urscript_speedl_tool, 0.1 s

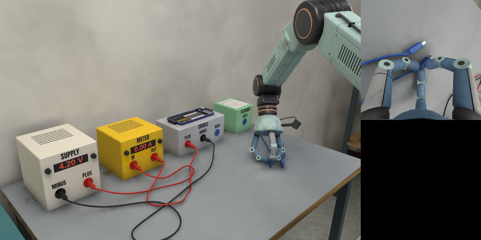R 282 507 947, -1 85 -53, -88 -26 -40, 12, tips 0 -12 132, 17 10 130, -9 6 132. Base. Camera 514, 0 36 93, 100 0 0

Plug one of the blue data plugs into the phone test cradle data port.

speedl(in_tool([0.027, 0.015, -0.051, 0.00, 0.00, 0.00]), a=5)
rq_move(255)
set_thumb([0.000, 0.009, -0.005])
set_index([0.000, 0.000, 0.000])
set_middle([0.000, 0.000, 0.000])
set_base([0.000, 0.000, 0.00])
